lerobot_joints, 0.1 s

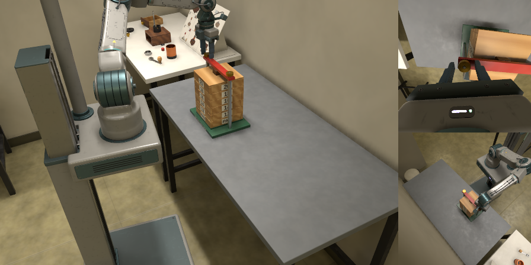R joints -82 59 -74 91 58 77 161, 483 354 288, -1 0 -100, 32 -95 0, 48. Torso joints 595. Base. Camera 57 -1076 950, 20 78 -59, 96 -28 -5
{"j1.pos": -82.4, "j2.pos": 58.6, "j3.pos": -74.4, "j4.pos": 90.9, "j5.pos": 57.9, "j6.pos": 76.6, "j7.pos": 161.4, "grip.pos": 44, "t1.pos": 595.4, "forward.pos": 0.0, "left.pos": 0.0, "turn_left.pos": 0.0}

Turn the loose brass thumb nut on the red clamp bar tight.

{"j1.pos": -82.5, "j2.pos": 58.2, "j3.pos": -74.7, "j4.pos": 90.6, "j5.pos": 57.5, "j6.pos": 77.0, "j7.pos": 161.7, "grip.pos": 44, "t1.pos": 595.6, "forward.pos": 0.0, "left.pos": 0.1, "turn_left.pos": 0.0}
